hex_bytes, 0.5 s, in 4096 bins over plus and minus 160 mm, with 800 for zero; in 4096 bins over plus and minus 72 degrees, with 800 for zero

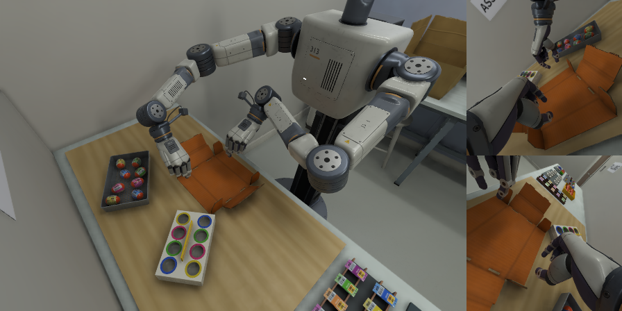R -166 597 503, 0 100 0, 67 0 -74, 15, tips 14 26 124, 15 68 126, 7 44 74, -10 41 66, -21 39 60. L 12 571 577, -13 98 -11, 73 17 66, 12, tips 15 -27 124, 15 -66 126, 7 -43 74, -10 -40 66, -22 -39 59. Base. Camera 688, 1 71 70, 100 -2 0

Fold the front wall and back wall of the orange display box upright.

7F07DB7B5800800800D788008008008008008008008008008008008008008008008CC82D7F77F57E094FDFD800800800800800800800800800800800800800800800800800800
